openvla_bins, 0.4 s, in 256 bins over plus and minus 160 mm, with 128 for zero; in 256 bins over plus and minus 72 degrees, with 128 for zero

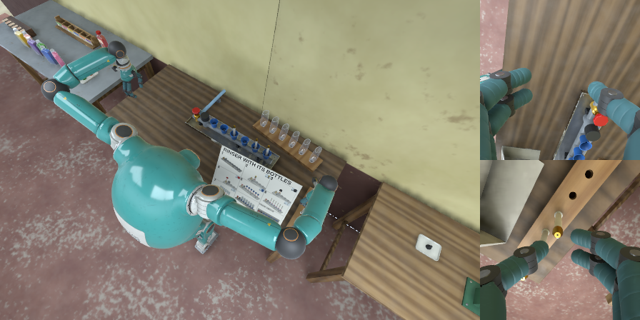R 328 207 1096, -3 49 87, 100 -6 6, 22, tips 0 -20 146, 12 19 147, -12 19 146. L -539 -365 1219, -2 48 88, 37 -81 45, 56, tips 0 37 145, 12 -36 147, -12 -36 147. Base. Camera 1219, 3 -48 -88

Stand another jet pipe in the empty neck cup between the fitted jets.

125 134 137 128 128 128 44 128 128 128 128 128 128 128 128 128 128 128 128 128 128 128 114 128 128 128 128 128 128 128 128 128 128 128 128
